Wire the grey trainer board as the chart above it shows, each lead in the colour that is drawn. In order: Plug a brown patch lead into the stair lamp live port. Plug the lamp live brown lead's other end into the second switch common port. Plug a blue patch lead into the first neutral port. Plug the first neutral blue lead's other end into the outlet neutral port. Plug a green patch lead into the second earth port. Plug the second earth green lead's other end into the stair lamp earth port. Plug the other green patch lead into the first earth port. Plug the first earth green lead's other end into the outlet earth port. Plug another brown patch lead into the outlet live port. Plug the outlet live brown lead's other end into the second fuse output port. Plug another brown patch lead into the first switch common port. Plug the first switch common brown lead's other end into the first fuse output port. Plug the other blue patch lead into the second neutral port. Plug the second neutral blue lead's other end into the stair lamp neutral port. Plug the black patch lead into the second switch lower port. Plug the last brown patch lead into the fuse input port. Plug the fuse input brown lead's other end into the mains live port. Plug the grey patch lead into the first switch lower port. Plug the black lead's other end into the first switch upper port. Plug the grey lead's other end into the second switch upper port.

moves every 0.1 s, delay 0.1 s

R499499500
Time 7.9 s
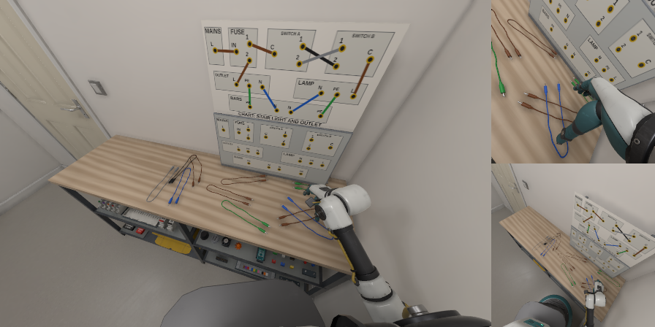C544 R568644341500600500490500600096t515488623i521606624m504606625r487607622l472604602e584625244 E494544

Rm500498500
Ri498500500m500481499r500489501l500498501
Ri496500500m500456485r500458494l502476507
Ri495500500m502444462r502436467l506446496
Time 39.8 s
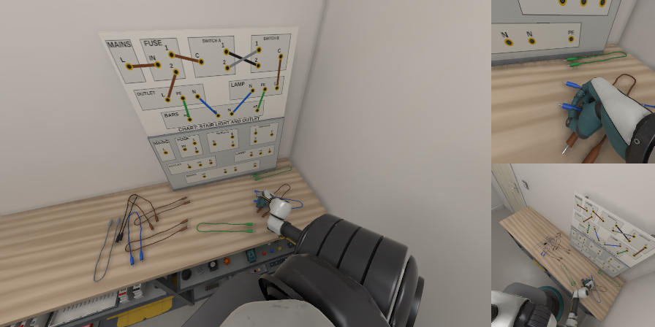C542 R517686377448584516529500596000t517535606i519556608m507544572r490540563l479539558e574621280 E457543

Rt501511494i502489493m500500497
Rt501509495i502490494m500500497r500500497l500500498
Rm500500497l500500498
R499498499m500500497r500501497l500500498
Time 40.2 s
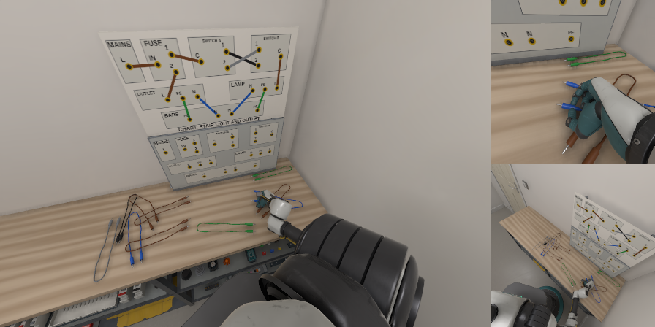C542 R517686377448584516529500596000t518535606i521556609m507544568r490540560l479540555e574621280 E457543

R499496499
R499491500t501510495i500489494m500500497r500501498l500501498
R499484500i500489493m500501498r499501498
R499483500t501511495m500501498
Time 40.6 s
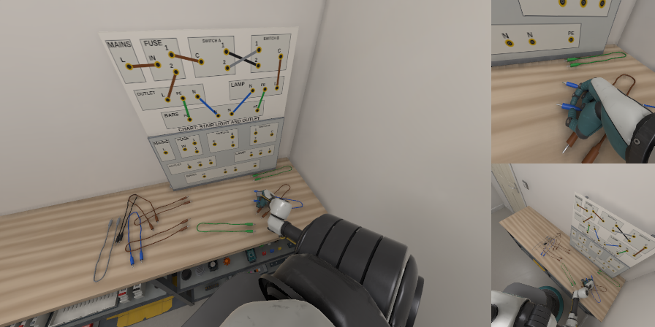C542 R517684377448584516529500596000t518535606i522556609m507544565r490541558l479540553e575620280 E457543

Rr499501499l500501499
Rt502511494r500502499
Rt502509495i496491494
hold
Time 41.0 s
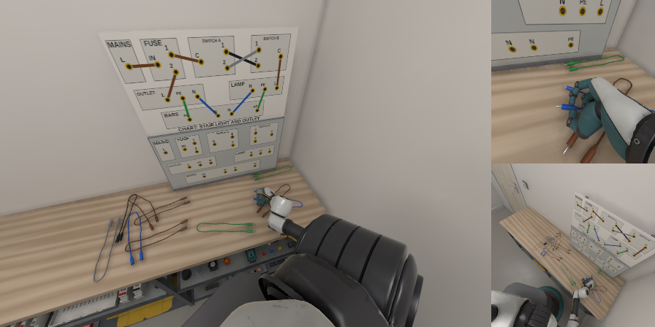C542 R517681377448584516529500596000t516535607i525555609m507545563r490542556l478542551e577618281 E457543

hold
hold
hold
R498499501
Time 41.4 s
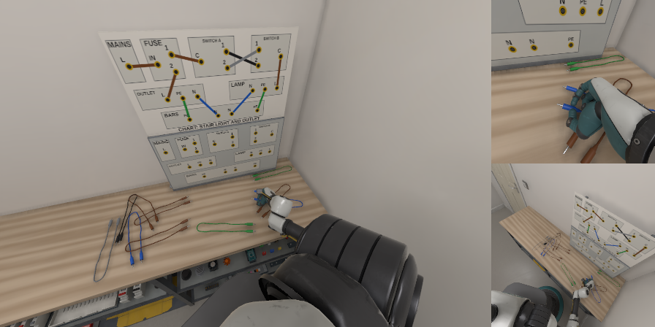C542 R517681377448584516529500596000t517535607i520556609m507545563r490543556l478542551e577618281 E457543

hold
hold
hold
hold
hold
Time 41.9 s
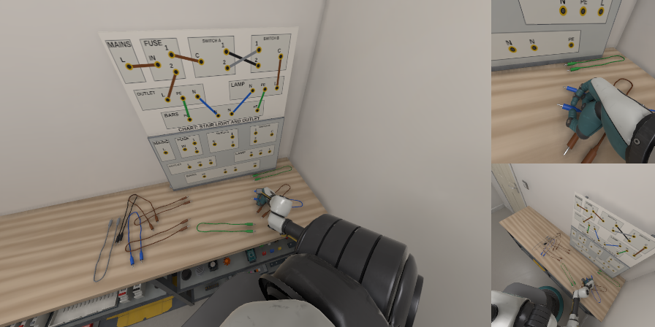C542 R517681378448584516529500596001t517535607i520556609m507545563r490543556l478542551e577618281 E457543

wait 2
R503496491
R507494481501501500500t500510495
R513494468
R516495461501501500500
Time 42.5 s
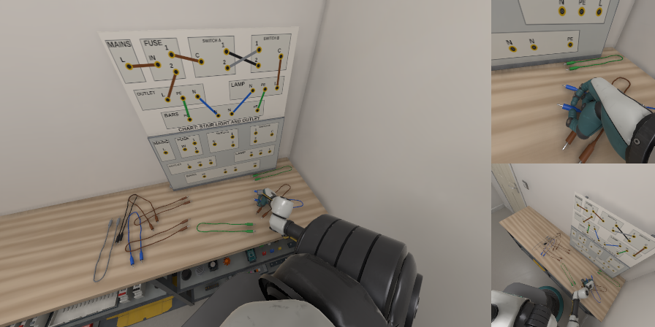C542 R519680375449584516530500596001t517535607i520556609m507545563r490543556l478542551e580617279 E457543

R518498456
R518500455500501500500t500511493i501488492
R518502456t501513492i502486491
R516504458499501500500t501515491i501485489
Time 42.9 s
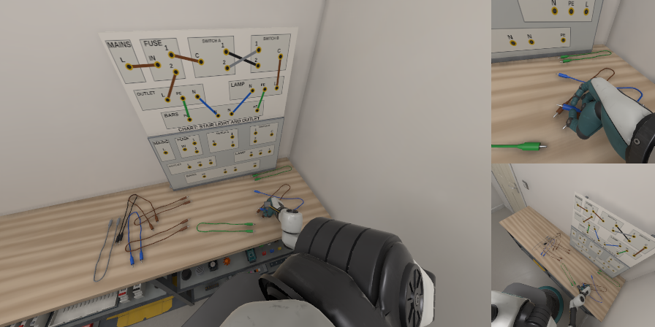C542 R525679359449584518531499595000t516535607i520556609m507545563r490543556l478542551e590609271 E457543

R514506463t502517490i501483488
R511508469498500500500t502513493i502486491
R507511480t502509495i501490493
R503513491t502507497i501492495
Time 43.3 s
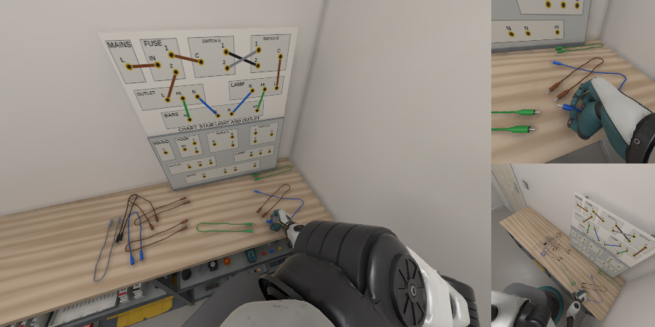C542 R531681345449584517532500595000t514535606i520556609m507545563r490543556l478542551e596602264 E457543

R500509498t501502499i500497498
Rt500499500i500501500
R499500500500500500500t499497500i499504500
Rt499494500i500506500
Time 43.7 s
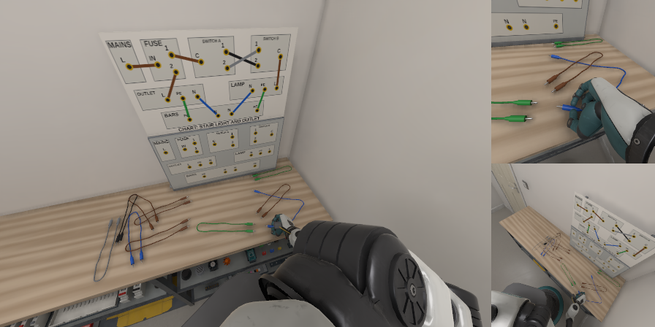C542 R532685343449584517532500595001t515535606i520556609m507545563r490543556l478542551e595603262 E457543

Rt500490501i498511499m500499505r500498504l501498502
Rt502496500i498507499m500499506l501498505
Rt503499500m500500507r500498507l500499504
Rm500500506l500499503
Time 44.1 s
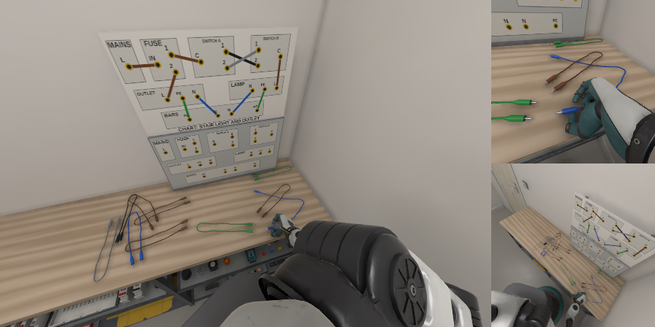C542 R532685343449584517532500595013t515526607i518565608m507544566r490541558l479540553e595604262 E457543

Rm500500505
Rm500499504r500500503l500500502
Rr500500504l500500502
Rr500500504
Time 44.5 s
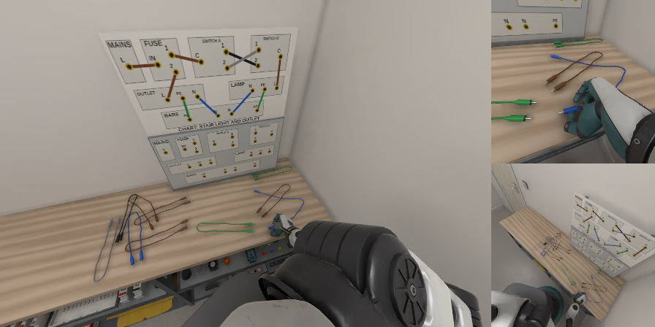C542 R532685343449584517532500595012t517528606i518566608m507544573r490540563l478539556e595604262 E457543

Rr500500504l501500502
hold
hold
hold
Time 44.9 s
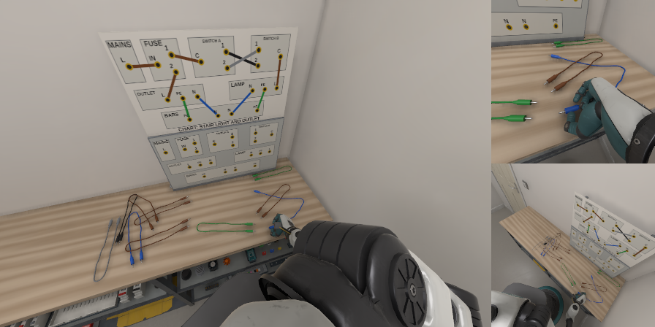C542 R532685343449584517532500595011t517528606i518566608m507543574r490540568l479539559e595604262 E457543

R498489501500499499500
R497479503498498498500r499500500
R495477510496494495500r500500499
R493484518494489493500r500500498
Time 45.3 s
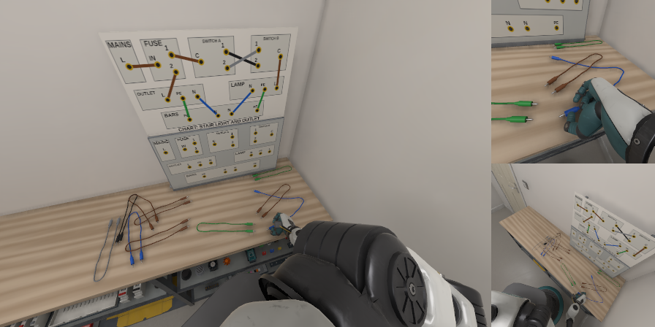C542 R533682343450585516531501595011t517528606i518566608m507543574r490540568l479539559e597601263 E457543

R491492527494485491500
R491496533495483491500
R491497534496483492500r500500499
R492498532496483493500
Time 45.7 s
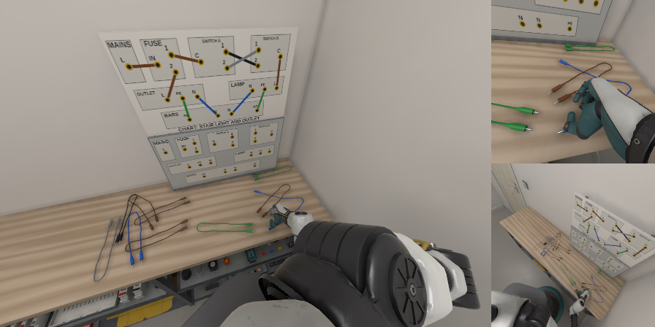C542 R530678351457590501514506599011t517528606i518566608m507543574r490540567l479539559e599597277 E457543

R492499527496484494500
R493500523496484495500
R492500518496484496500
R492501515496484497500
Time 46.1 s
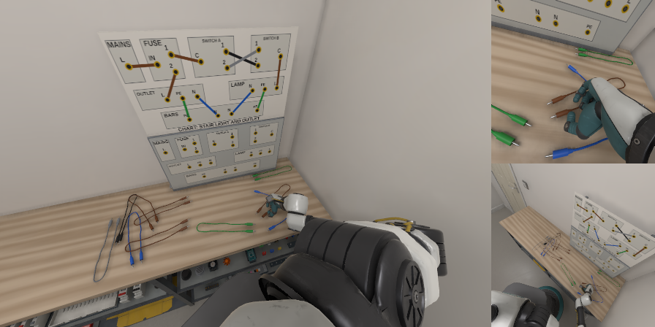C542 R528678361465593488494510599011t517528606i518566608m507543574r490540566l479539559e596596289 E457543

R491502512496484499500
R491501509497484500500
R490500507497483501500
R491499505497482502500
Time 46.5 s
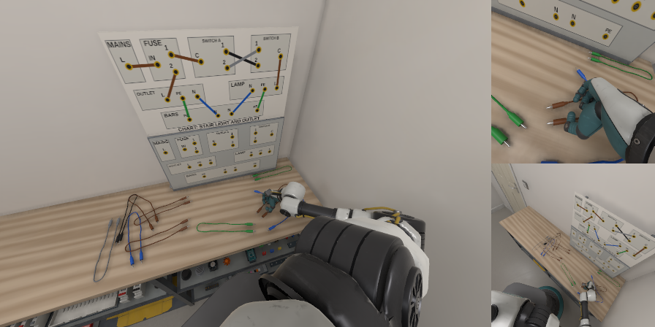C542 R526679366470593476473516595011t517528606i518566608m507543574r490540566l479539559e592597296 E457543

R492498504497482504500
R494498502498482505500
R495497501498482505500
R496497499499482506500
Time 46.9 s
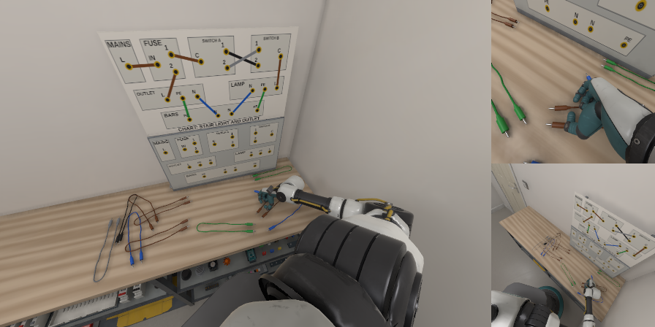C542 R523679367473590467452517586011t517528606i518566608m507543574r490540566l479539559e589597302 E457543

R496495498499482508500
R496493498500482510500
R496492500501484511500
R495495501502487511500
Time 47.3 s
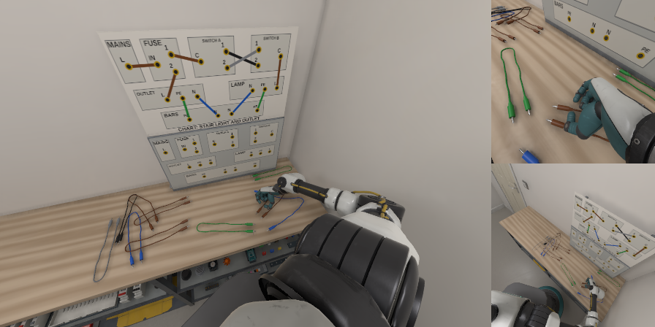C542 R522678367473587459432512572011t517528606i518566608m507543574r490540566l479539559e586596307 E457543

R496504501502492509500
R497511500502495507500
R499510499
hold
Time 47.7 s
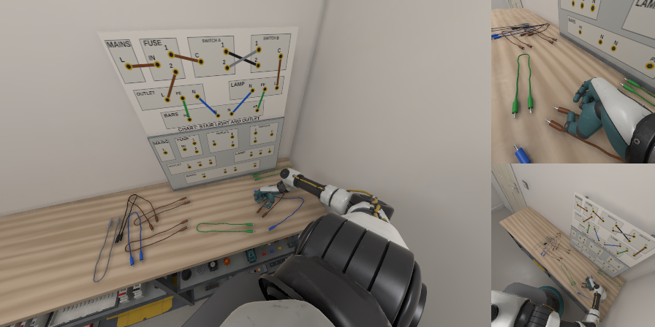C542 R521679367468585458422501563011t517528606i518566608m507543574r490540566l479539559e582600309 E457543

hold
hold
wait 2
R500505500500499500500
R500510499
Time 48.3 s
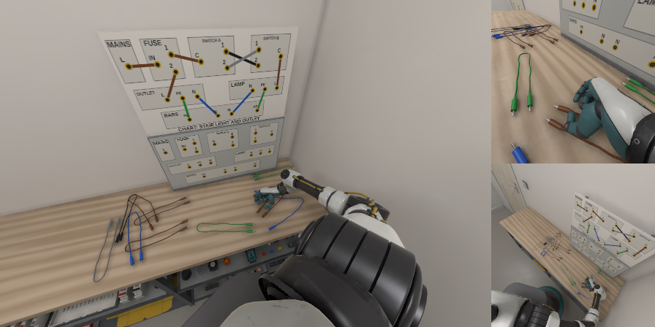C542 R521681367467585458422500562011t517528606i518566608m507543574r490540566l479539559e581601309 E457543

R499512499
R498508498500500500500
R496504496
R494501492
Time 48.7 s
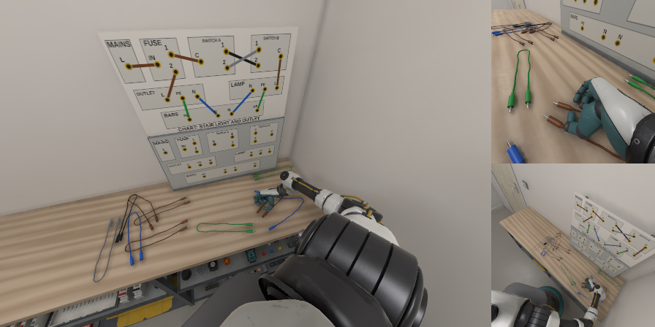C542 R521685367467584458421500561011t517528606i518566608m507543574r490540566l479539559e577605308 E457543

R492499489
R492499489
R495499495t501501500
R500500500
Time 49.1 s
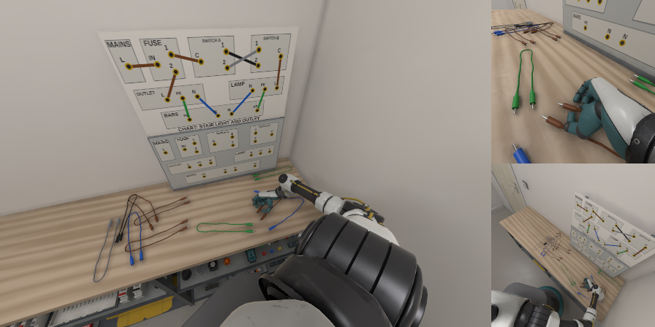C542 R518685364467584458421500561012t517528606i518566608m507543574r490540566l479539559e579605306 E457543

R501501503
R501502501t500505500i500495500
R499502500
R500502499i500495500
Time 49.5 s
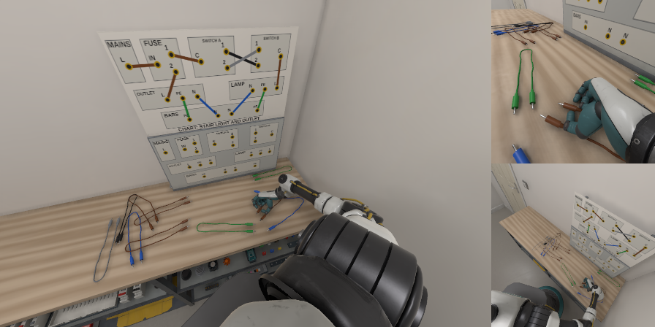C542 R519686365467584458421500562010t518529606i518565608m507543574r490540566l479539559e578606307 E457543

Ri501495500
Ri501495500
Rt499503500i501495500
R499502499i500495500
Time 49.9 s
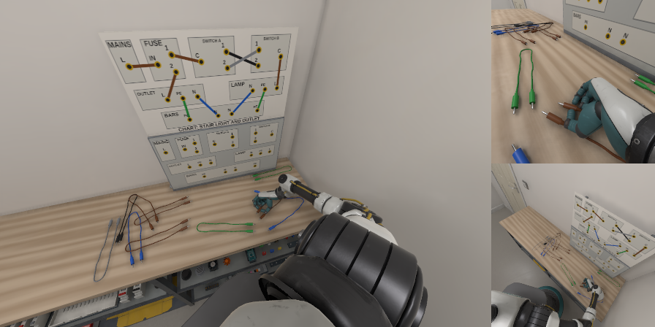C542 R519686365467584458421500561004t519532607i519559608m507543574r490540566l479539559e578606307 E457543

Rt499504500i500498500
Rt499506497i501494497m500500499r500500499
R500498499t500514492i502488492m500500497r500500497l500500497
R499494499t501519488i504483488
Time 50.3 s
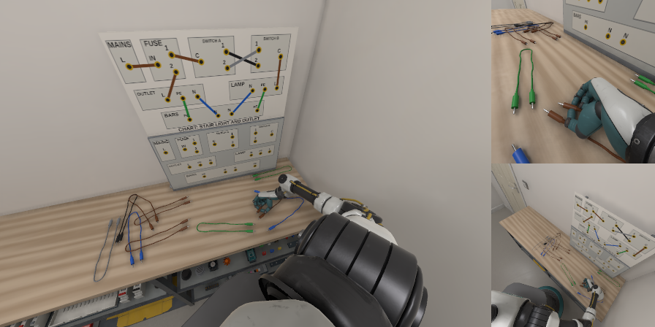C542 R519686365467584458421500561001t519534607i519556608m507543574r490540566l479539559e577606307 E457543

R499487499i503483488m500500497r500500497
R499482499t501515492i501486491m500500497r500500497l501501498
R499485499t501509496i502490495m500500497r500500497l501501498
Rt501507497i502491496m500500497r500500497l501501498
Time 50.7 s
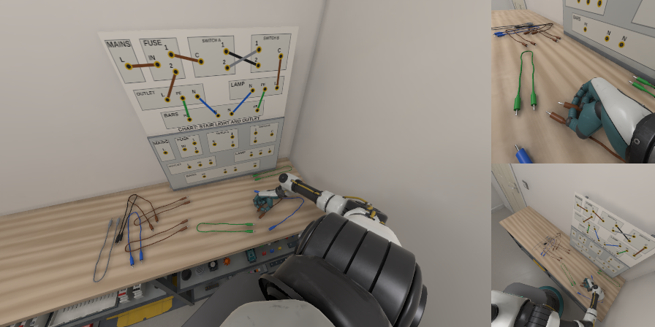C542 R519683364467584458421500561000t518536605i519556607m507543570r490540563l479540556e580603307 E457543

Rm500500497r500500497l500500498
Rm500500497l500500498
Rt501509495m500500497r500501497l500500498
R499497500
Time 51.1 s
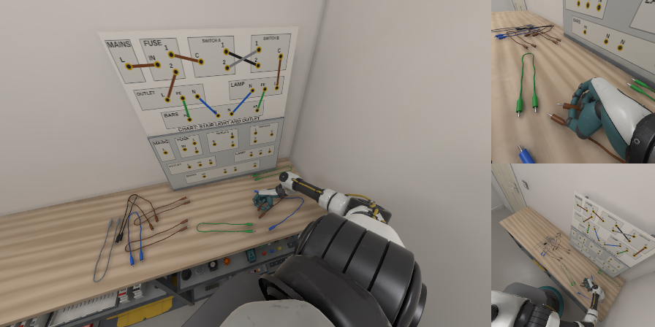C542 R519681364467584458421500562000t517535606i520555608m507543566r490540559l479541553e581602307 E457543

R500491502499503498500m500501498l500501498
R501486506497507495500
R503485515495514492500r499501499
R506487523494520491500
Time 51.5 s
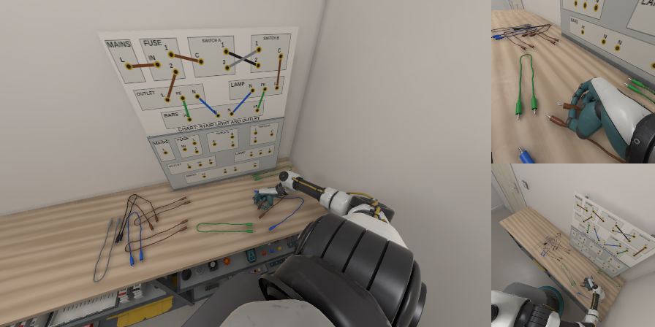C542 R519679365467585458424503564000t517535606i520555608m507544564r490541557l478541551e583599308 E457543

R507489531494525491500
R507489533494527492500m500501499r500502499
R506488534495527493500t501510495i500491495
R506486532496527493500t502512493i501489493
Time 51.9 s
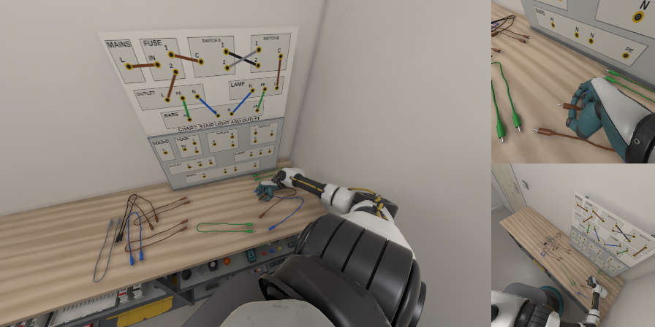C542 R522675376465585460446517583000t517535606i520555608m507544563r490542556l478542551e584597309 E457543

R507486530497528493500t502513492i502488492
R508486528498528492500t502515491i503486491
R509486528499529492500t502517490i503484489
R508485528500529493500t503519489i504483488
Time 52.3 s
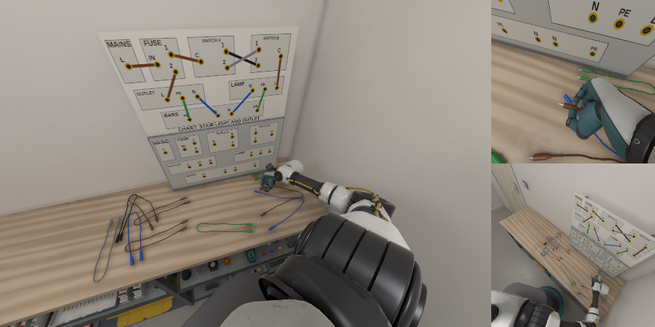C542 R525670388461587470480524595000t517535606i519555608m507545563r490543556l478542551e583598310 E457543

R509485526501530494500
R508485525503530495500t502518489
R509485523504530495500
R508486521505530496500
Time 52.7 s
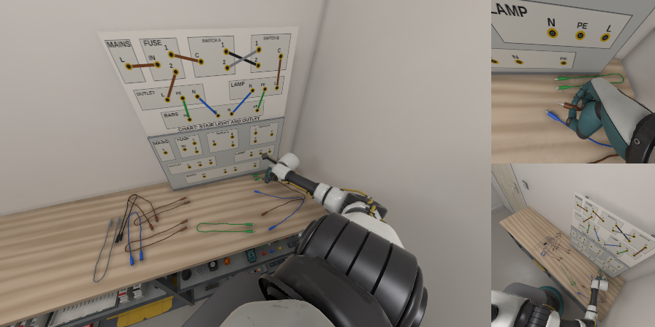C542 R528665399459590486519524595000t517535606i519555608m507545563r490543556l478542551e579601310 E457543

R509485520506530496500
R510485518506530497500
R511484517507529497500
R511484516507530498500
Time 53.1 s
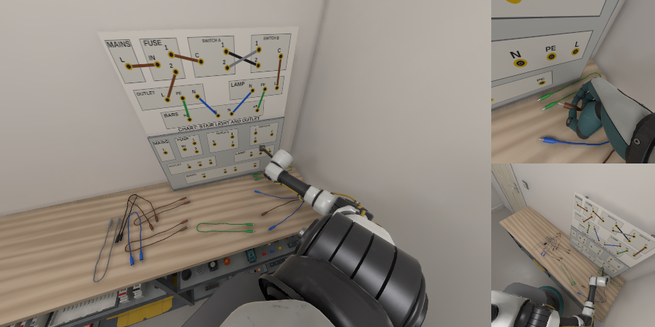C542 R532660408462592507555516582000t517535606i519555608m507545563r490543556l478542551e573607310 E457543

R510484514508529498500
R510483512508529498500
R509483511509528498500
R507483512509527499500
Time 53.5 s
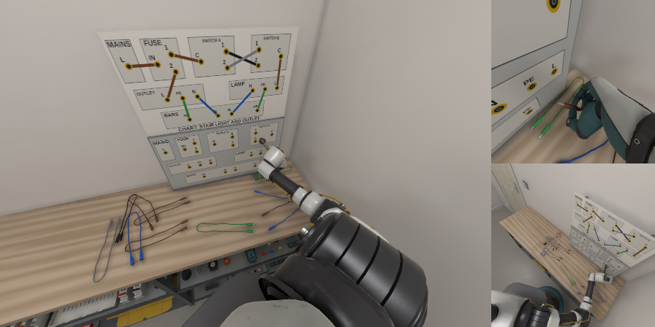C542 R537655415472591529582507557000t517535606i519555608m507545563r490543556l478542551e564611312 E457543

R505485514508523499500
R502487516507519499500t502516490i504484489
R498492517504512499500t501512493i503488492
R495496515502506499500t500508496i502491495m500500499l500501500
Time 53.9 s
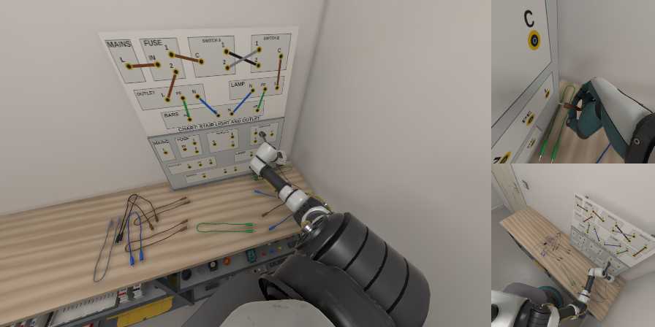C542 R540649421484588546596502529000t517535606i519555608m507545563r490543556l478542551e552614316 E457543

R496498509501502499500
hold
hold
hold
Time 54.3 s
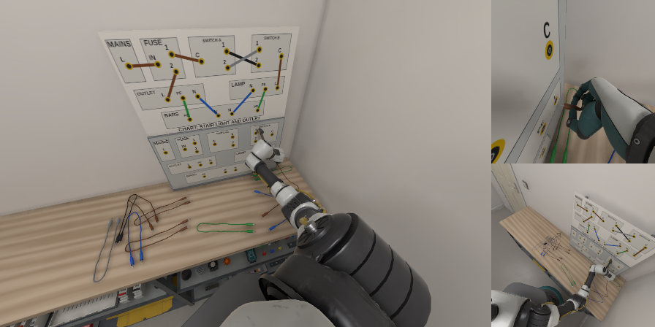C542 R539649425488587548597501523000t516535606i520555608m507545562r490543556l478542551e545613319 E457543

hold
hold
R501497498
hold
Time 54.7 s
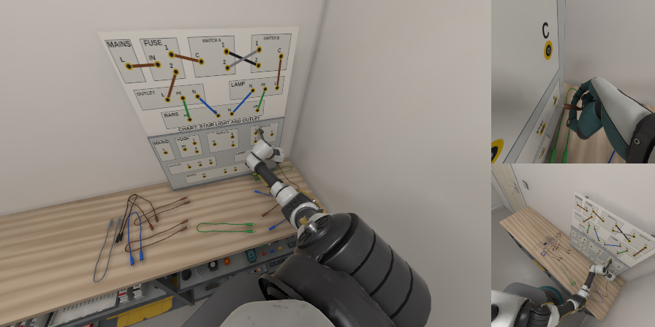C542 R539649425488587548597500523000t516535606i520555608m507545562r490543556l478542551e545613319 E457543

hold
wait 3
R499498499501501500500
R499497499503507500500
R498497500505512500500
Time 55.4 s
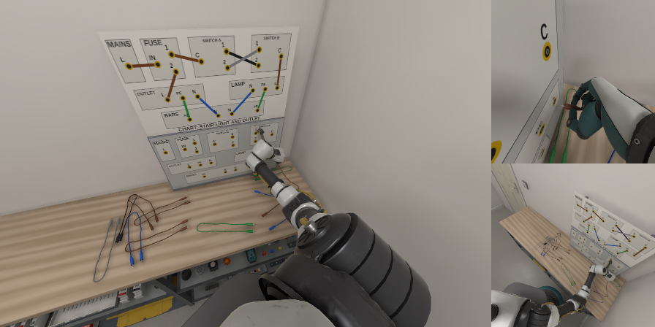C542 R539649425488587548597500523000t516535606i520555608m507545562r490543556l478542551e545613319 E457543

R498497501505510500500
R498498502503505500500
R499498503
R498498504
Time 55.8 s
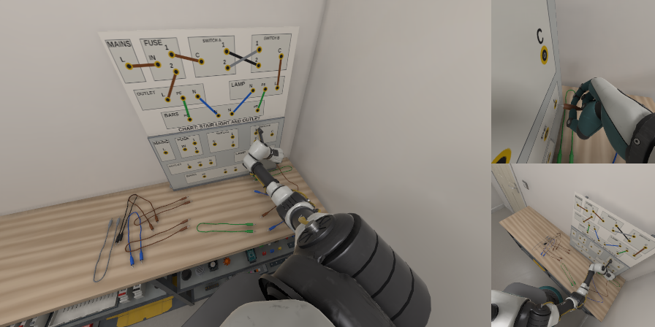C542 R539648426494584554599499512000t516535606i520555608m507545562r490543556l478542551e541613320 E457543

R498496504
R498495503
R498494503
Rt502510495i501490494m500500501l500499500
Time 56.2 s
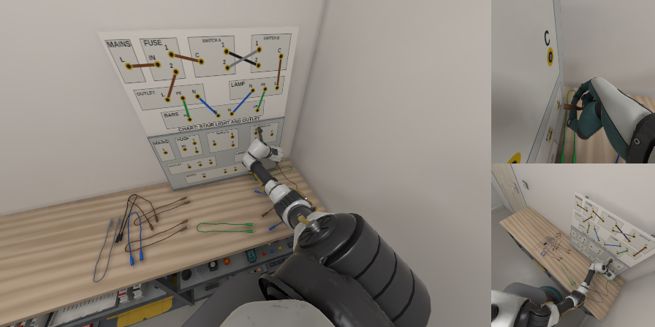C542 R538648428494584554599500512000t515535606i520555608m507545562r490543556l478542551e538612321 E457543

R498496502t503512493i501488492
Rt504514492i502486491
Rt504516491i502485490
R499498498t504518489i502483488
